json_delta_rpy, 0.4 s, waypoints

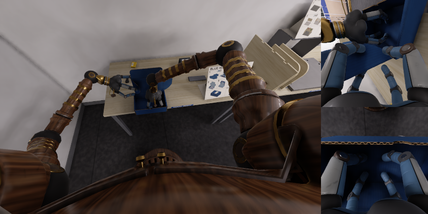R 588 -28 21, 0 1 -100, 71 70 1, 65, tips 0 -42 179, 42 0 179, 0 43 180, -41 0 179. L 662 115 156, -2 -85 -53, -70 39 -60, 67, tips 0 43 179, 49 1 180, 0 -43 178, -43 0 179. Base. Camera 99 -8 811, 49 -7 -87, -15 -99 0

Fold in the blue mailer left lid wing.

{"right": {"position": {"x": -1.9, "y": -1.3, "z": -15.8}, "rotation": {"roll": -0.6, "pitch": 0.1, "yaw": 0.2}, "grip": 0.26, "thumb": {"thumb_x": 0.0, "thumb_y": 1.0, "thumb_z": 0.0}, "index": {"index_x": -1.1, "index_y": 2.0, "index_z": 0.9}, "middle": {"middle_x": 1.9, "middle_y": -4.0, "middle_z": -0.1}, "ring": {"ring_x": 3.0, "ring_y": 3.9, "ring_z": 0.3}}, "left": {"position": {"x": 2.2, "y": -9.0, "z": -0.7}, "rotation": {"roll": 0.0, "pitch": 0.1, "yaw": 0.1}, "grip": 0.22, "thumb": {"thumb_x": 0.0, "thumb_y": -13.9, "thumb_z": -0.5}, "index": {"index_x": -16.1, "index_y": -0.5, "index_z": -1.1}, "middle": {"middle_x": 0.0, "middle_y": 12.7, "middle_z": 0.3}, "ring": {"ring_x": 13.5, "ring_y": 0.0, "ring_z": -0.4}}, "base": {"forward": 0.0, "left": 0.1, "turn_left": 0.0}}
